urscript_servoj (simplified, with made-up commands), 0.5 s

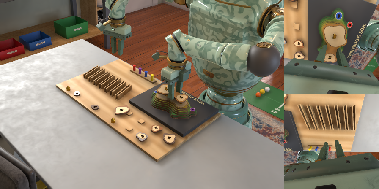R joints 99 59 -84 119 -128 114 2, 459 -261 143, 0 0 -100, 34 -94 0, 22. L joints 106 27 -100 113 121 -97 30, 431 72 97, -6 -1 -100, -99 -9 6, 32. Torso joints 220. Base. Camera 1154 757 755, -53 -64 -56, -78 62 3
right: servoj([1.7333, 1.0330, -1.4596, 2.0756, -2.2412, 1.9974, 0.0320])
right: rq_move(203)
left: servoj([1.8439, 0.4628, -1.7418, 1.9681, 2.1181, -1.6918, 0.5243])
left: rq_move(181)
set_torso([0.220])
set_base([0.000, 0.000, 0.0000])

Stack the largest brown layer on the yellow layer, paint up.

left: servoj([1.8364, 0.4660, -1.7472, 1.9753, 2.0972, -1.6813, 0.5402])
left: rq_move(255)
set_base([0.000, 0.000, 0.0001])
